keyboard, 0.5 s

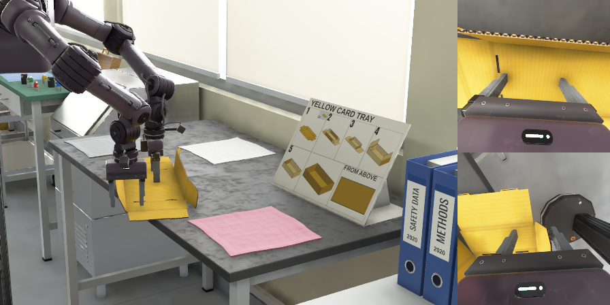R -284 695 1903, -1 100 1, -99 -1 -17, 70. L -236 708 2212, 0 100 0, 17 0 -99, 110. Base. Camera 1523, 0 28 96, 100 0 0

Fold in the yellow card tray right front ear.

R> d34 f1 s2
